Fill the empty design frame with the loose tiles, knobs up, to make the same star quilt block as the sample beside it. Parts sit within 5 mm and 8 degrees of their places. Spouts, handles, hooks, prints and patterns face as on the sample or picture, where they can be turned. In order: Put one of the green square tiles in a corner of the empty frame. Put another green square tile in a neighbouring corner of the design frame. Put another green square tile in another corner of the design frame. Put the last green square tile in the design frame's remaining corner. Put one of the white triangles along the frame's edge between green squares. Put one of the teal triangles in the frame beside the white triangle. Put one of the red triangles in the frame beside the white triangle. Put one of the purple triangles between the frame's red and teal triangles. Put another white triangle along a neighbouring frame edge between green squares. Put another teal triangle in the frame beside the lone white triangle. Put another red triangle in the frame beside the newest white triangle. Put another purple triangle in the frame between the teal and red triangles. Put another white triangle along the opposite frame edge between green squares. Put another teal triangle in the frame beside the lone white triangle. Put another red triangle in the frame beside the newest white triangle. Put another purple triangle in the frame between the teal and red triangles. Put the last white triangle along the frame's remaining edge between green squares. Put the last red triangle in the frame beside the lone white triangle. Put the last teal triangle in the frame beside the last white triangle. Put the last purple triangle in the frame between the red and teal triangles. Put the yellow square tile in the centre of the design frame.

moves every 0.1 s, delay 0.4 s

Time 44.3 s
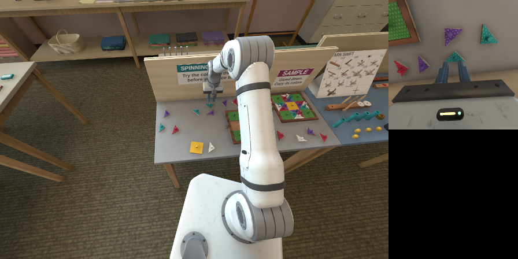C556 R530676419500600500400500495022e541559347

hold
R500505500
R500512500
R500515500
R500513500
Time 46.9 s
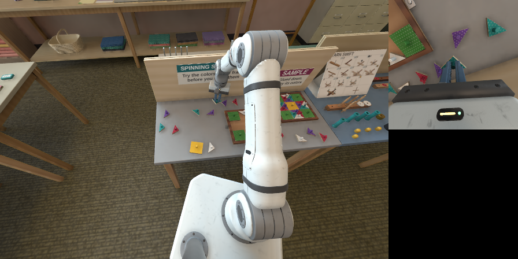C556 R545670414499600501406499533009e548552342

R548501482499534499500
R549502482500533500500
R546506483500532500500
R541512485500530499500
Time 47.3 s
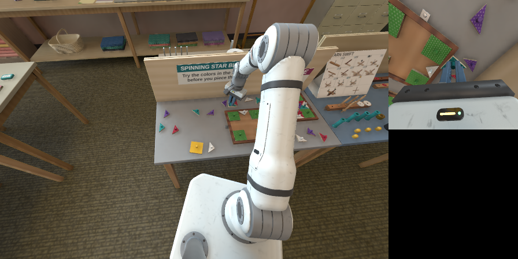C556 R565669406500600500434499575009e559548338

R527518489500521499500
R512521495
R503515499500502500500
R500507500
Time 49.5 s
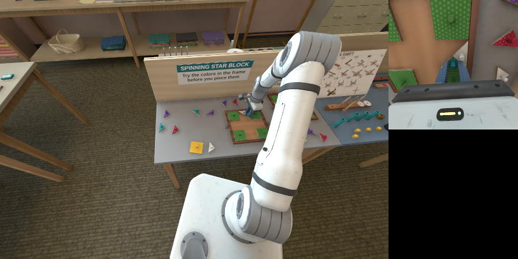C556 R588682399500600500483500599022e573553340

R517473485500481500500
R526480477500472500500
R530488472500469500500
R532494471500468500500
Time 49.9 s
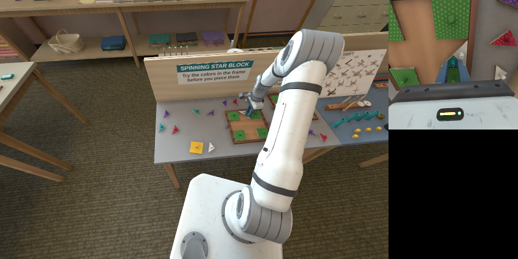C556 R589677399500600500482500598022e572549336

R533498471499467500500
R533499471499467500500
R533500470500467500500
R533501470500467500500
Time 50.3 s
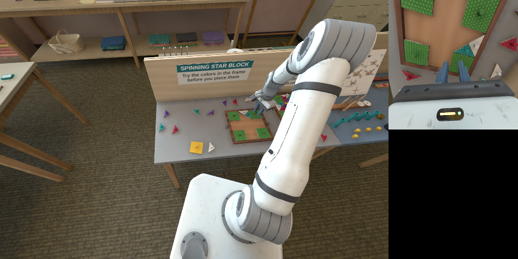C556 R600670389500600501446499584022e578543328

R533502470500467499500
R532504471500467499500
R530509472499468500500
R523515479499475500500
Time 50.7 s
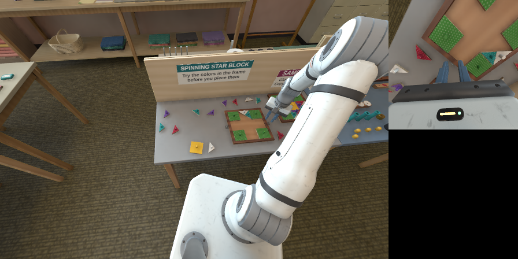C556 R614669377499600501413499549022e586540322

R513519489
R504516497500497499500
R500508500
R499502500
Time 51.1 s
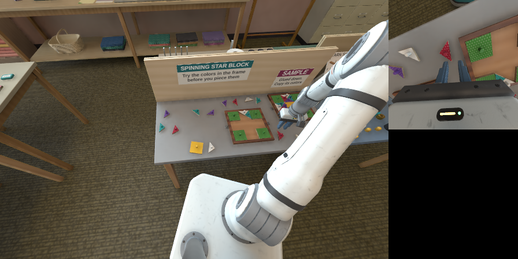C556 R627672365499600500400499505022e594542318

R499500499500500500500
R500500500
hold
R500504500
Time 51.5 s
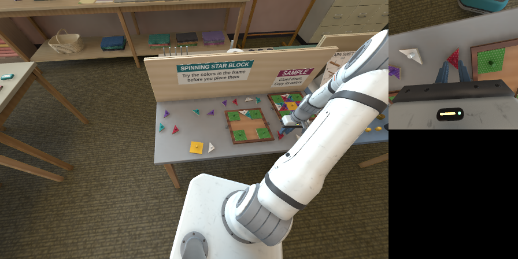C556 R629678363500600500400500499022e595544319

R500511500
R500514500
R500513500
R500508500
hold
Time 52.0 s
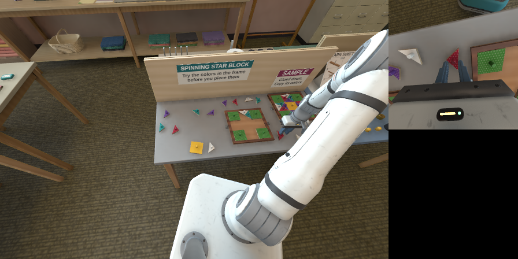C556 R629679363500600500400500499022e596545321

hold
hold
hold
R500500500500500500478
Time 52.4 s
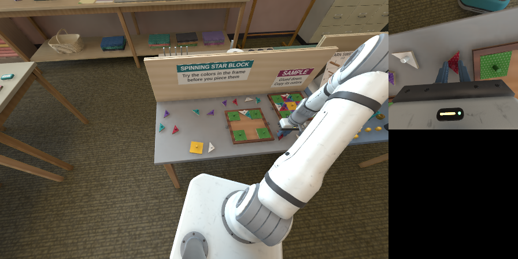C556 R629684363500600500400500499022e598548322

hold
hold
hold
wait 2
R500497500
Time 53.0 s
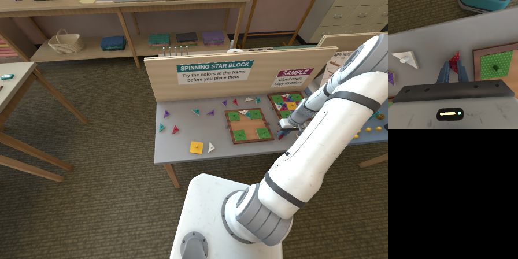C556 R629684363500600500400500499010e598548322

R500487500
R497475501
R486469508500498500500
R474471518500496500500
R464480525500496500500
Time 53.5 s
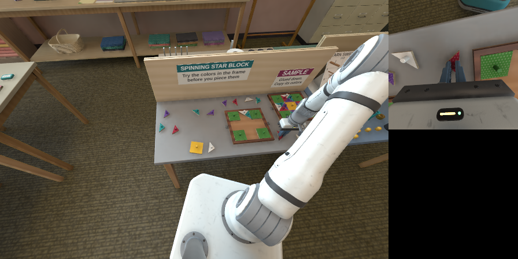C556 R629683363500600500400500499009e597546321

R459490528500496500500
R457496529500495501500
R457499530500495501500
R457500530500496500500
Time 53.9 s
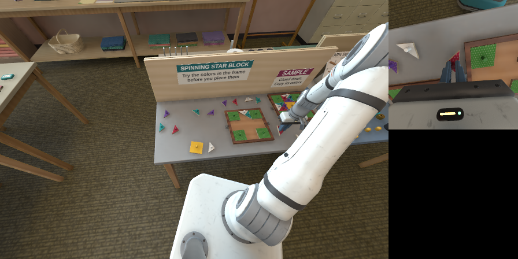C556 R622671368500600500400500495009e588540320

R457501529500496500500
R457501529500495501500
R458503529500495501500
R462509526501496500500
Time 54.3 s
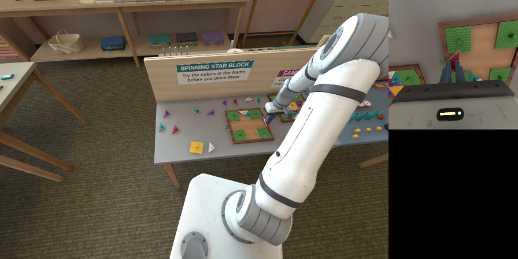C556 R603669381500600500401500489009e578540326

R469514521501497500500
R482518513
R493519505
R499513500500499500500
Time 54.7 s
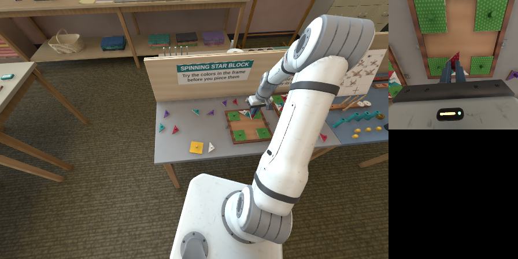C556 R585671393500600499402500482009e569544333

hold
R500500500
hold
R500501500
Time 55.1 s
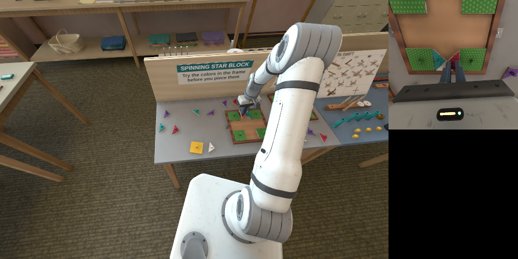C556 R578678397500600500402500480009e567549338

R500504499
R500508500
R499509501
R499507503
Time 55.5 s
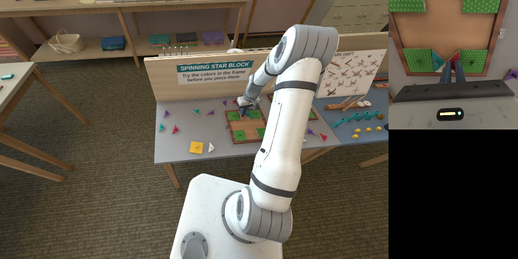C556 R578679397500600500402500479009e567549338

R499504502
hold
hold
R499500500500500500513
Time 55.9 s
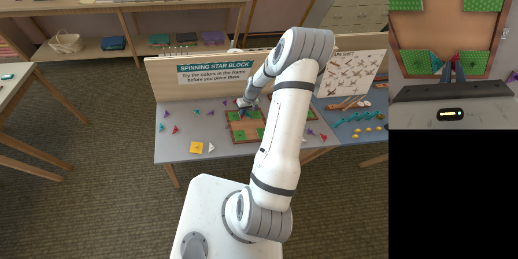C556 R578682398500600500402500479009e567551340

hold
R500500500
hold
hold
hold
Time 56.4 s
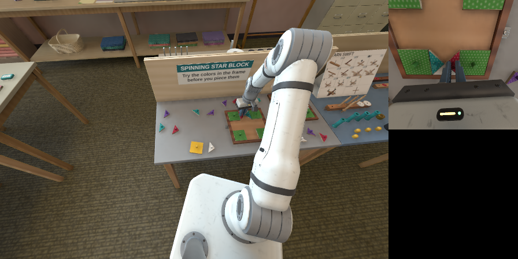C556 R578682398500600500402500479012e567552340

R500492500
R500479500
R510471496500499500500
R527472491500498500500
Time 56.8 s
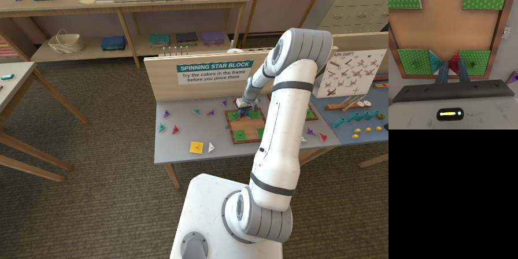C556 R578682398500600500402500479022e567552340

R542480487500497501500
R549489485500496501500
R551495484500496500500
R552499483500497499500
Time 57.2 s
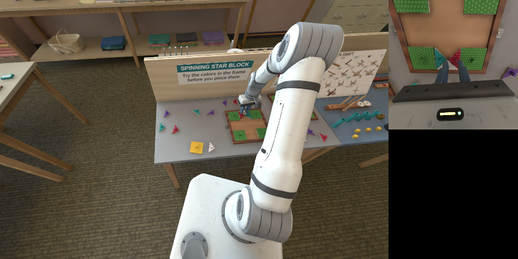C556 R583672397500600500403500478022e569546335

R552500483500497499500
R552500483500496500500
R551500484500496500500
R551500484500496499500
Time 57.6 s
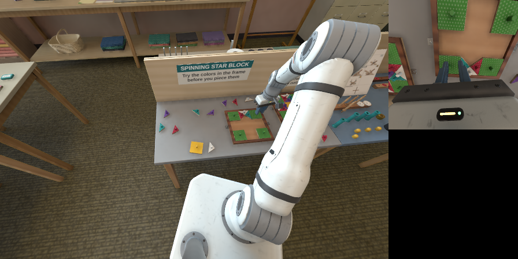C556 R604669390500600500404500473022e580544329

R552500484500496499500
R552500484500497500500
R552500484500497500500
R551500484500496499500
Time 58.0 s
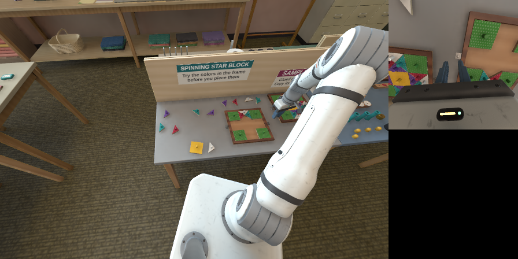C556 R626669383500600501406500467022e591546326

R551500483500496499500
R552501484500496500500
R549505485500497500500
R543510486500497499500
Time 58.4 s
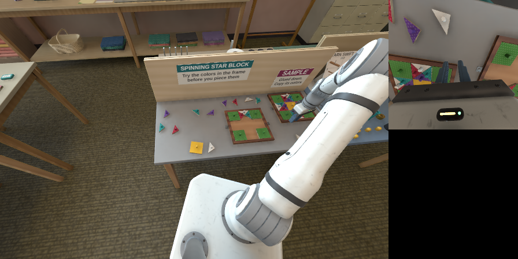C556 R648670377499600501407500462022e602551322

R531514490
R516519495500499500500
R505517499
R500509500
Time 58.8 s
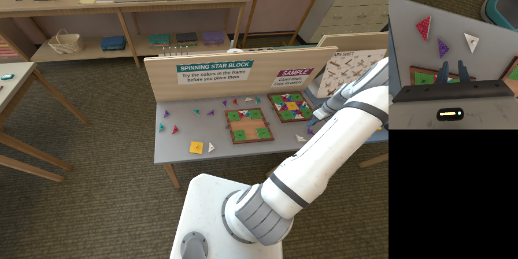C556 R669672370500600501410500457022e613559319

R499501499500500499500
hold
hold
R500507501
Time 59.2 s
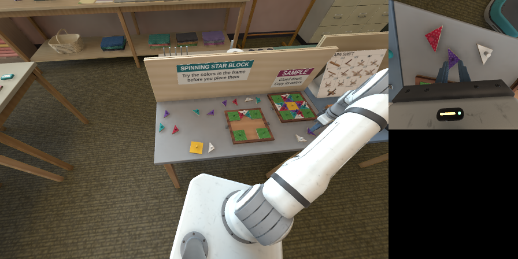C556 R673678369499600501410500456022e617564319

R500514501
R500515500
R500511500
hold
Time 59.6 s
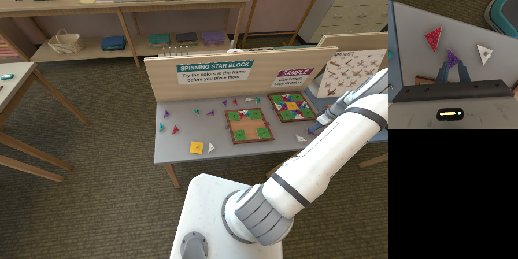C556 R673679369500600501410500456022e617564320

hold
R500500500
hold
R500500499500500500478
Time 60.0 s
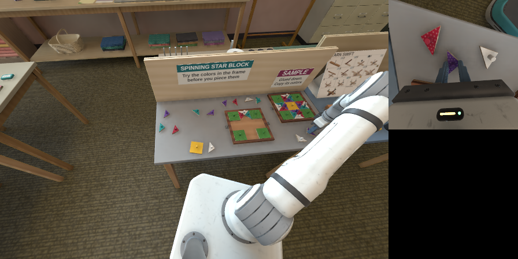C556 R673684369500600501410500456022e618567321

hold
hold
hold
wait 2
R500497500
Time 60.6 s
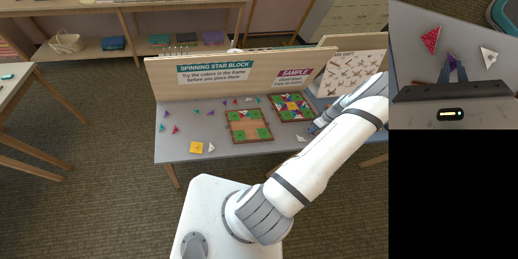C556 R673684369500600501410500456010e618567321

R500486500
R496473501500502500500
R481467505500513500500
R464470510499524500500
R452481514499530500500
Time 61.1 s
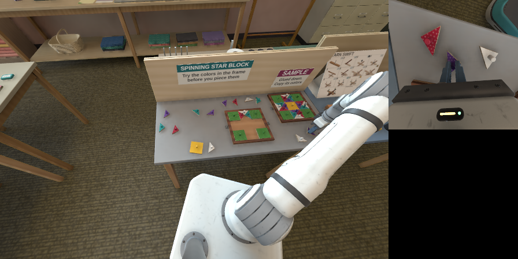C556 R673682369500600501410500456009e618566320

R447491515500532500500
R445497514500532501500
R444499515500532501500
R444500515500532500500
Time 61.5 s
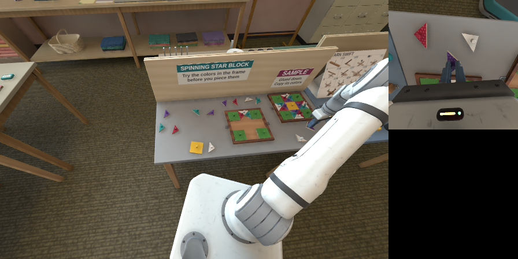C556 R660670373501600500401501484009e608554320

R445500515500532500500
R445499515501532500500
R445500515501532501500
R445500515500532501500
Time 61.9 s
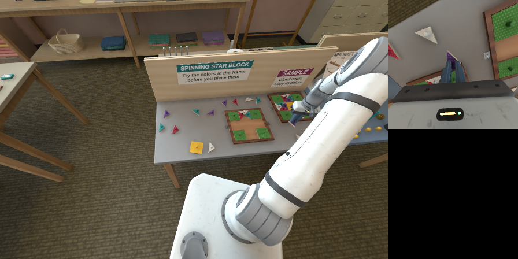C556 R637669379501600500405501531009e596548323

R445500515500532501500
R445501515500532500500
R446503515500532500500
R451508513500530500500
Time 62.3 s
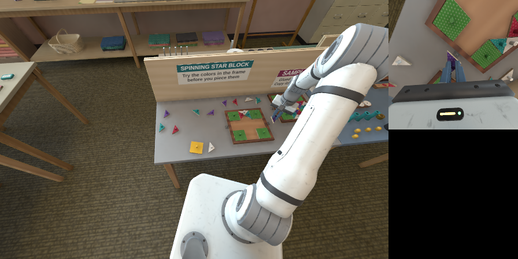C556 R613669385500600500429500570009e584544327

R459513511501525501500
R475518507501516501500
R490520503
R498514501
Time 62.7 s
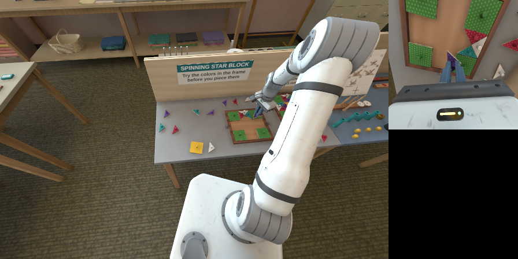C556 R591671391501600499467501594009e572543331

R500505500500500500500
hold
hold
R500504500
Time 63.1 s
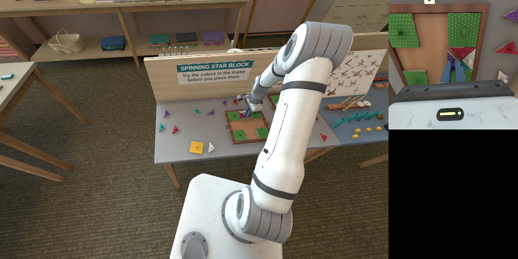C556 R584678393500600500481500598009e570547336

R500509500
R499509502
R499507503
hold
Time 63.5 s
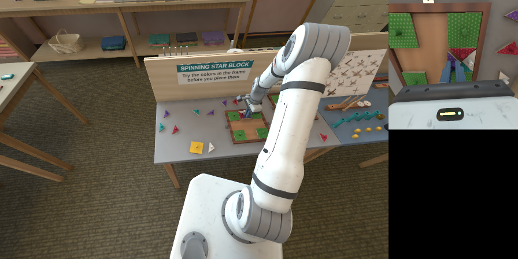C556 R584679393500600500481500598009e570548336

R500501500
hold
hold
R500500500500500500513
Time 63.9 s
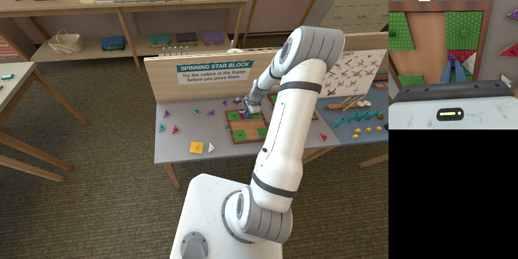C556 R584682394500600500481500598009e570550338

hold
hold
hold
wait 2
R500492499
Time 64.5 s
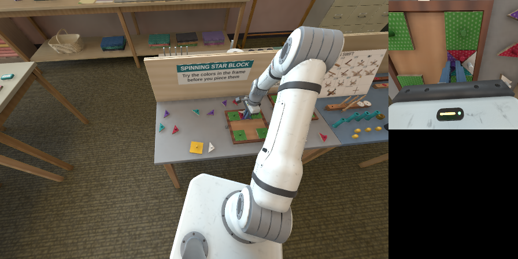C556 R584682394500600500481500598019e570550338

R500480499
R508472496500494500500
R522473489500482500500
R535480482500473500500
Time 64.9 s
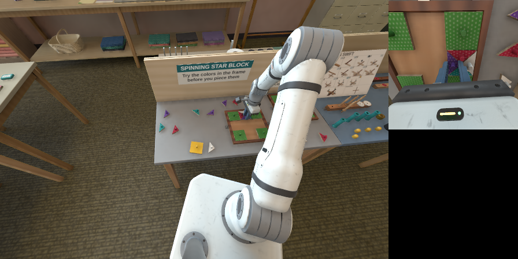C556 R584681394500600500481500598022e570549337

R541488478500469500500
R543495477500468500500
R544499477500467500500
R544500477500467500500
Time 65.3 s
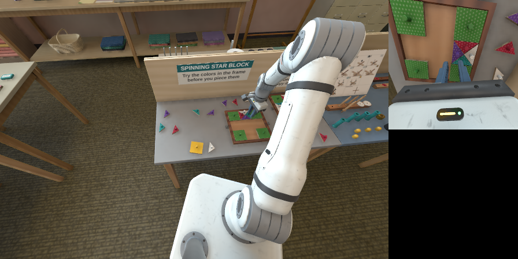C556 R592671390500600500459500591022e573543330

R544500477499468499500
R544499477499468499500
R544500478500467500500
R544500477500467500500
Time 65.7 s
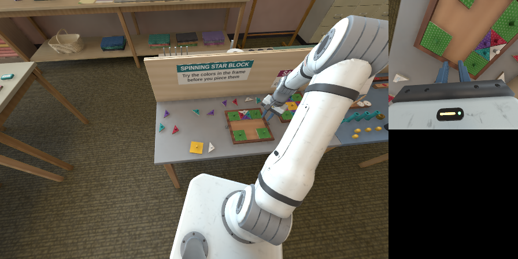C556 R610670380499600501422499563022e583541324

R544500477500468499500
R543501477500468499500
R543502478500467500500
R542505479500468500500
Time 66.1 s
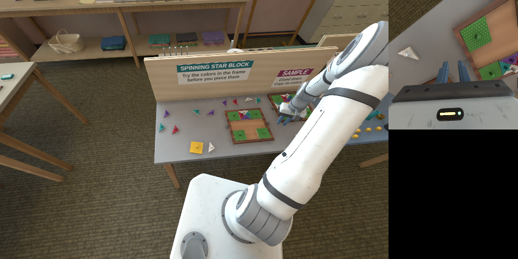C556 R629669371499600501402499520022e593542319

R538509480500471499500
R528514485500478499500
R514518493
R504517498499497500500
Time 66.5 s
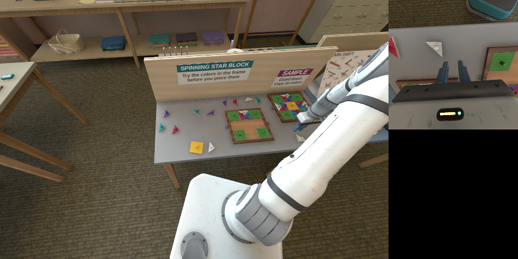C556 R647670361499600501404499474022e603545315

hold
R500501500
hold
hold
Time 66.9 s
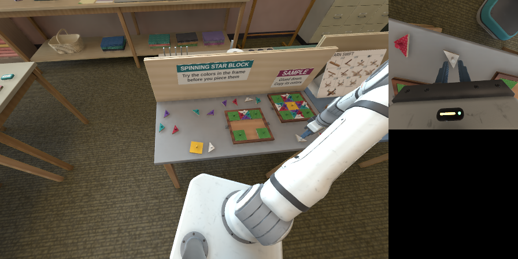C556 R655677357499600500411500455022e609550314

R500508500
R500514500
R500515500
R500511500
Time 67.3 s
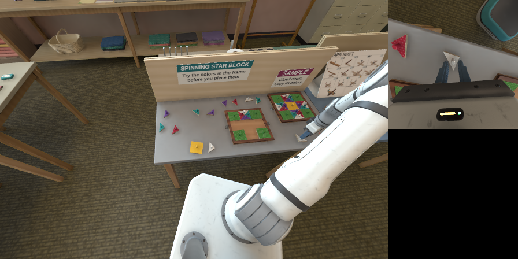C556 R655678357500600500411500455022e609550315

hold
R500502500
hold
hold
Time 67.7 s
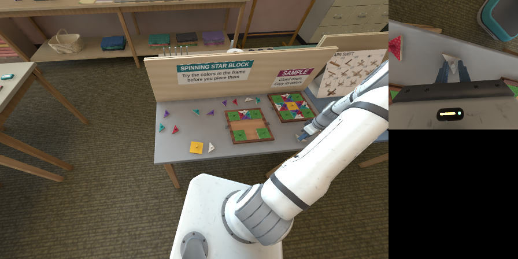C556 R655683357500600500411500455022e611554316

R500500499501500500478
hold
hold
hold
hold
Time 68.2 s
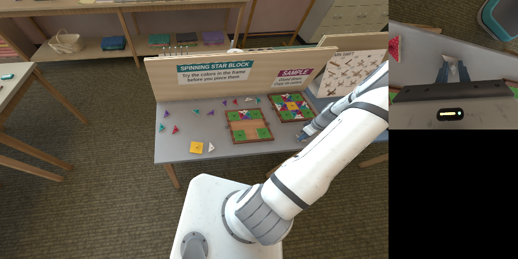C556 R655684357500600500411500455022e611554316

hold
R500497500
R499485500
R497472502500502500500
